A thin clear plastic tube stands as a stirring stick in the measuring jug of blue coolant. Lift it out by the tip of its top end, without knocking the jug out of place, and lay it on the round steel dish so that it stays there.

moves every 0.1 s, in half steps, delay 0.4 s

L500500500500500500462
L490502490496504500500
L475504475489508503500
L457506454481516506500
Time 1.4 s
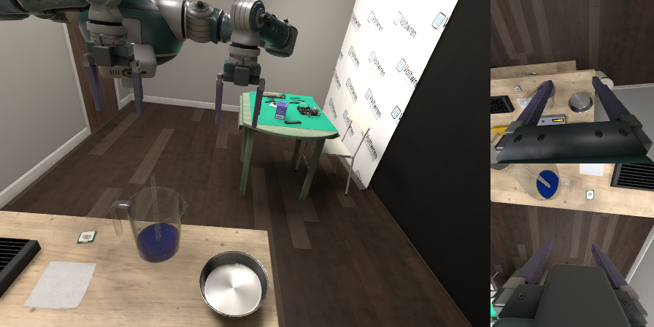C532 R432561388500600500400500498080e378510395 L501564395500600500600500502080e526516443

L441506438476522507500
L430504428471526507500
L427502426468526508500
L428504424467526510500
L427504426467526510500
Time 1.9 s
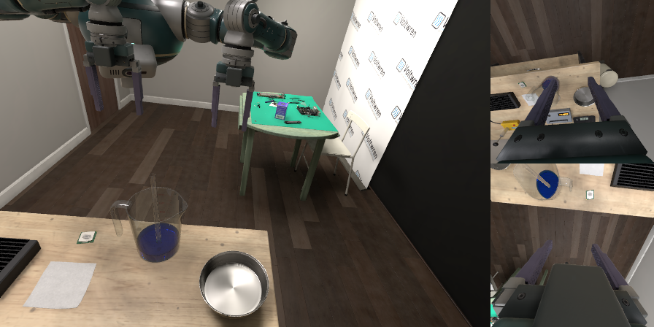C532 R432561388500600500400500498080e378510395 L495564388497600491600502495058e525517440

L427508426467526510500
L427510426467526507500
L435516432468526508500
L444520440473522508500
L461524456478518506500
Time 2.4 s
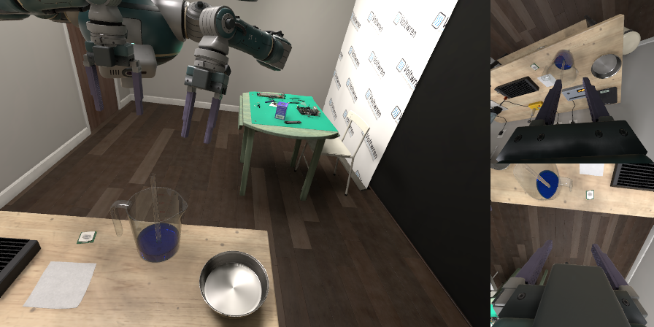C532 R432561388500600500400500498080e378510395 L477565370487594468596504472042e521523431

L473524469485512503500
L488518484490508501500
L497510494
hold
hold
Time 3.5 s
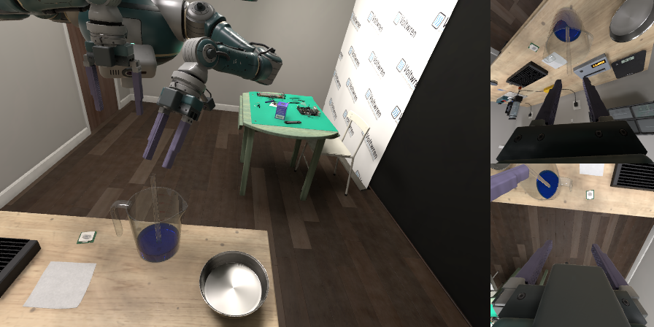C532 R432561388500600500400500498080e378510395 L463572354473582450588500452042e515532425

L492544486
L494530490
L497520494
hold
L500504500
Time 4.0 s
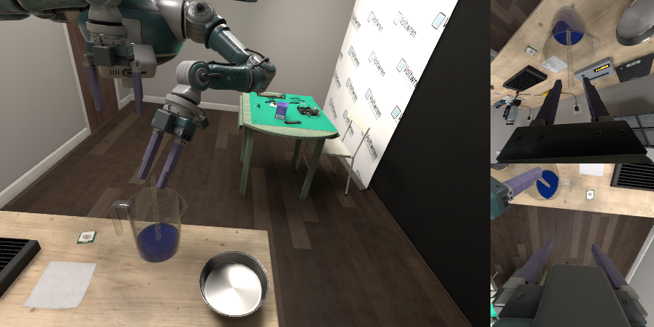C532 R432561388500600500400500498080e378510395 L460584351472582450588500452042e512537423

hold
L500500500500500500467
hold
hold
hold
hold
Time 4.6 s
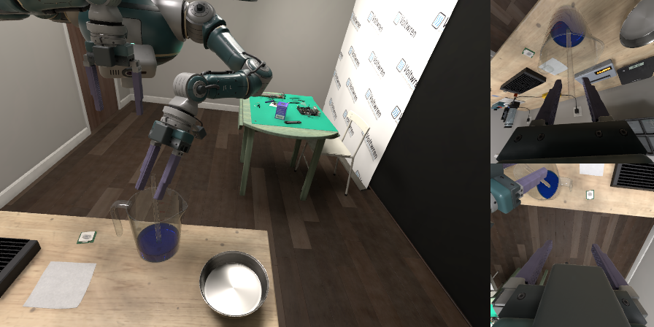C532 R432561388500600500400500498080e378510395 L459588349473582450588500452042e510540423

hold
hold
hold
hold
hold
L500488500500502500500
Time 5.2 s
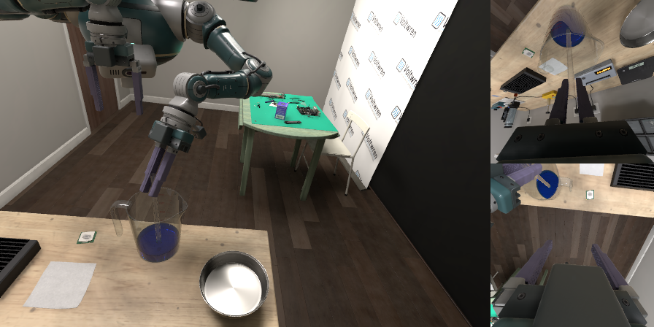C532 R432561388500600500400500498080e378510395 L459588349473582450588500452012e510540423

L497474501500504500500
L497460501500514500500
L497454501500522500500
L499444502500532500500
L495436504500538500500
L495432504500540500500
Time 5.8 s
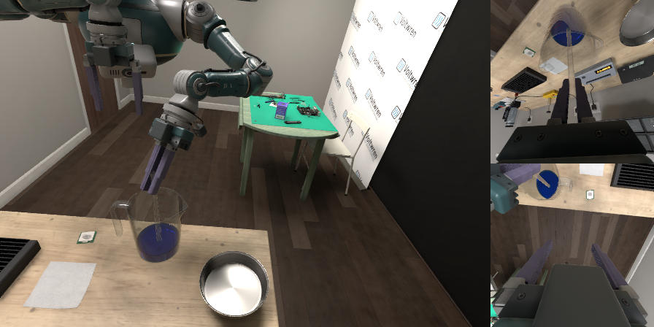C532 R432561388500600500400500498080e378510395 L459586349472582450587500451011e510539423

L495430504500540500500
L495426504500536500500
L498418504500532500500e494462478
L510408503494526494500e498456483
L528406504487520486500e505452491
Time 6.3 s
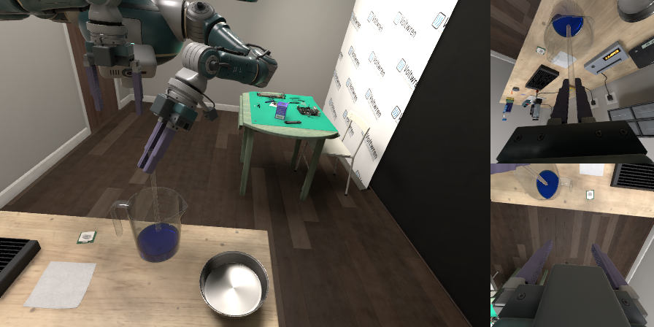C532 R432561388500600500400500498080e378510395 L458572350460582459571500430011e512532420

L552436508482518479500
L568474512479518475500
L570516513478520474500
L563538510476520473500
L551552507478520474500
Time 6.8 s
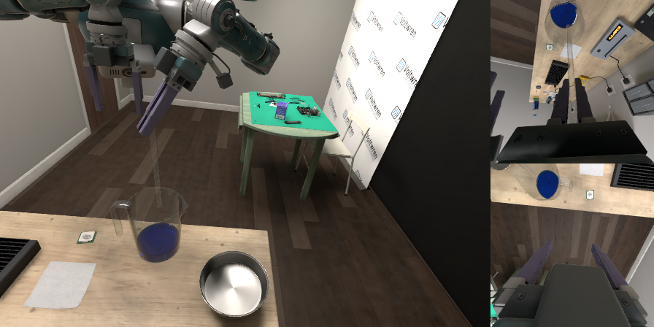C532 R432561388500600500400500498080e378510395 L460551351454583467551494414011e511523416

L545556504479520472500
L541558504479520472500
L537558504476522473500
L534560505478522474500
L532560504478520474500
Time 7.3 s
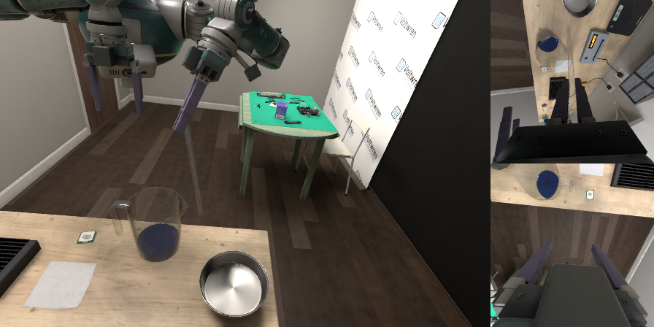C532 R432561388500600500400500498080e378510395 L475554354466584458532468411011e519522426

L529560502478518474500
L527562501476520473500
L525564500476520473500
L524564502478520474500
L522564501478520474500
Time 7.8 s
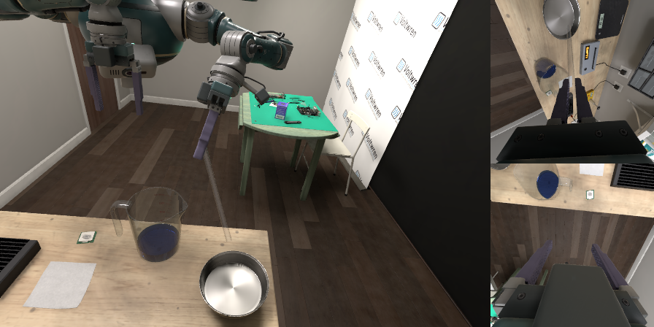C532 R432561388500600500400500498080e378510395 L484568355477582447507447415011e523524436

L521566500478520474500
L518570501477520471500
L518572501476520473500
L516572500476520473500
L514574499478520474500
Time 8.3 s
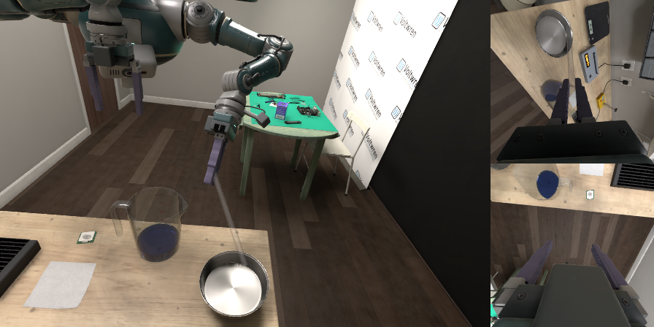C532 R432561388500600500400500498080e378510395 L490584355485574435479433429011e524526442

L509572500479518475500
L507566499482516479500
L504556500486512483500
L503542499491508488500
L503524499
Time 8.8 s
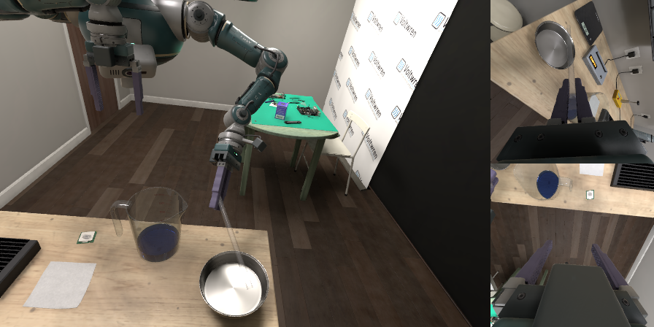C532 R432561388500600500400500498080e378510395 L494602355488563424453429448011e522536444

hold
hold
hold
hold
hold
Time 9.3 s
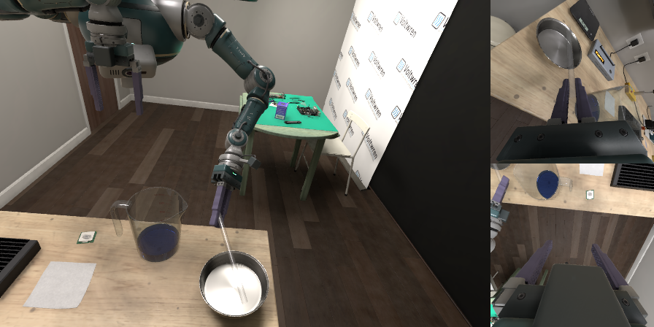C532 R432561388500600500400500498080e378510395 L495614355488557419440431461011e515548447

L497516501
L497530501
L497536501
L500532500
L500526500
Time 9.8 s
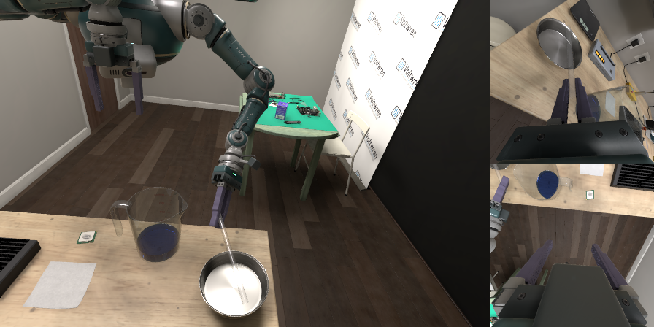C532 R432561388500600500400500498080e378510395 L495614355488557419440431460011e515548447

L499518502
hold
L500502500
hold
hold
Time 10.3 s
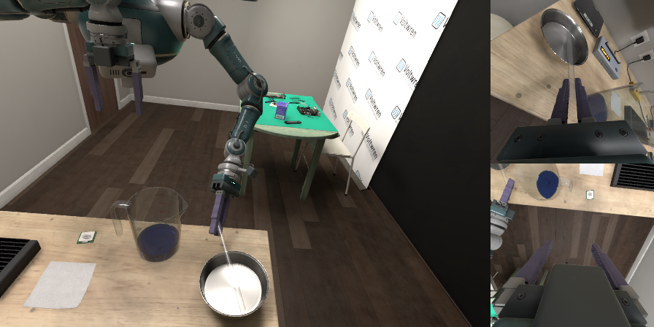C532 R432561388500600500400500498080e378510395 L495622355488557419440431461011e510554448

L500500500500500500515
hold
hold
hold
hold
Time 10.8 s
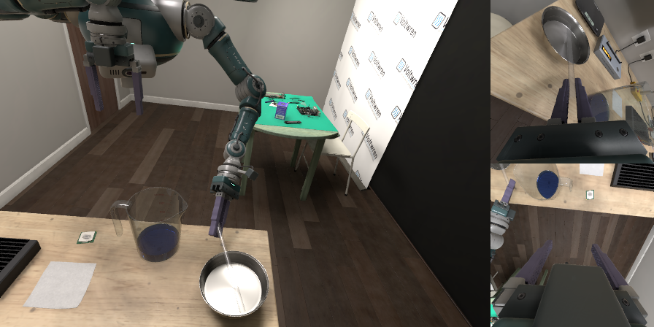C532 R432561388500600500400500498080e378510395 L495623355488557419440431461011e510555448

hold
L501496507500500500540
L503486520500500500540
L508474536500500500540
L510460549500500500536
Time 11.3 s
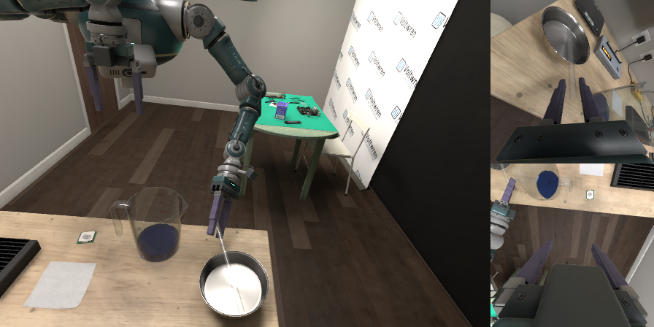C532 R432561388500600500400500498080e378510395 L495623355488557419440431461026e510555448

L511446559
L510432560
L510418556
L508410543e546400521
L504414530e540394494
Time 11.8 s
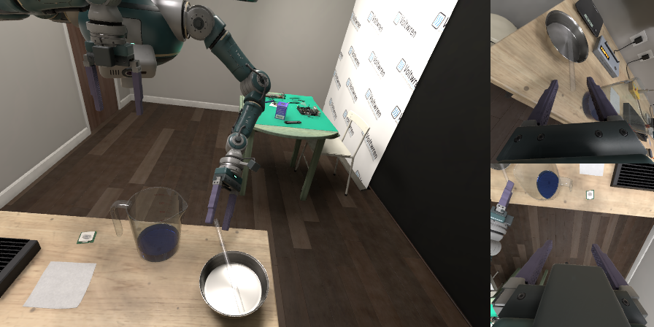C532 R432561388500600500400500498080e378510395 L496618361488557419440431460062e514551453

L503434515498500499500e529398464
L502450505
L498466499
hold
L498496499
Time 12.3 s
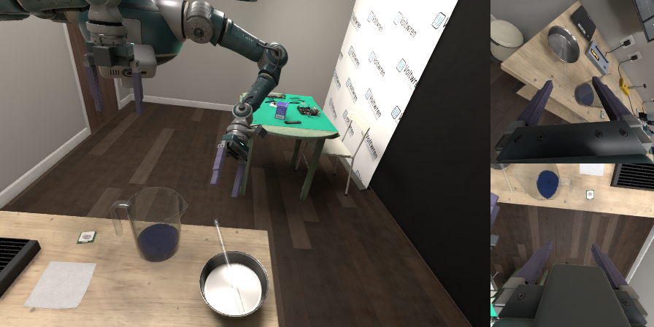C532 R432561388500600500400500498080e378510395 L498599374488557419439431460080e525529461

hold
hold
hold
hold
L500500500
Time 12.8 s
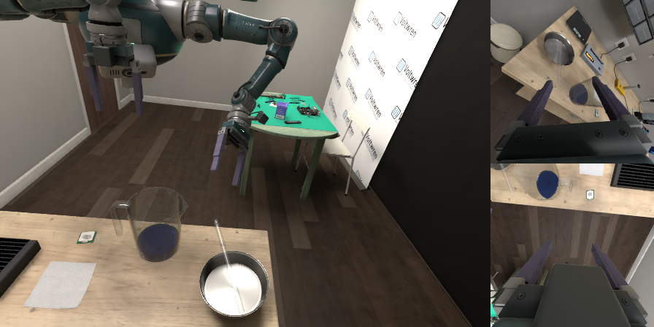C532 R432561388500600500400500498080e378510395 L498592375489557418439431461080e527515450

hold
hold
hold
hold
hold
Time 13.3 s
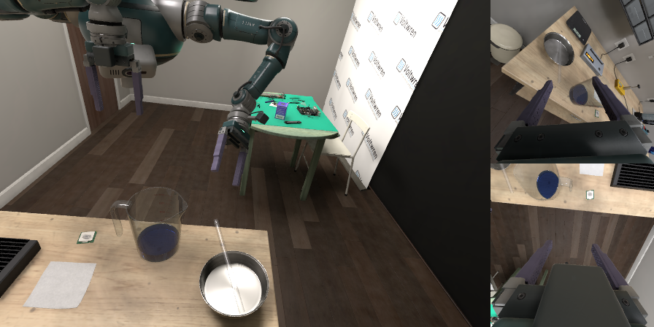C532 R432561388500600500400500498080e378510395 L498592374489557418439431461080e527514450

hold
hold
hold
hold
hold
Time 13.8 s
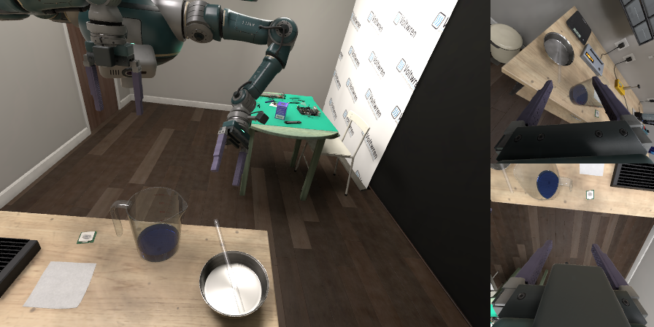C532 R432561388500600500400500498080e378510395 L498592374489557418439431461080e527514450

hold
hold
hold
hold
hold
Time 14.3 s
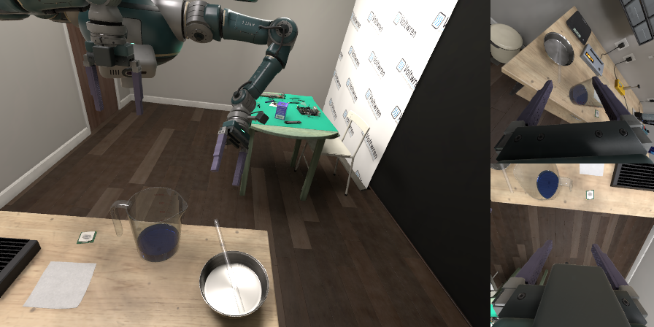C532 R432561388500600500400500498080e378510395 L498592374489557418439431461080e527514450

done
